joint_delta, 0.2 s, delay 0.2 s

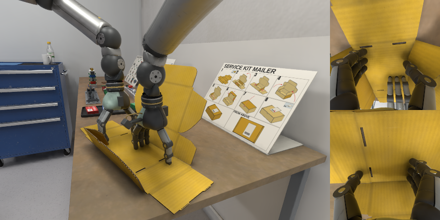R joints 79 31 -105 96 -68 -15 69, 503 -143 20, 7 1 -100, 8 100 1, 106, tips 0 -63 145, 23 62 146, 0 61 147, -23 61 147. L joints 90 12 -121 90 -52 4 -29, 489 13 34, -4 -13 -99, 95 -30 0, 84, tips 0 53 145, 23 -49 147, 0 -49 147, -23 -51 147. Torso joints 786. Base. Camera 148 -485 310, 73 62 -31, 65 -76 3

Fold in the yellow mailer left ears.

R489494489491511484495485t500515502i500477503m500499500r500500500 L500499500497499503499509t500507499i500498500m500498500r500494499 T499 B500500500
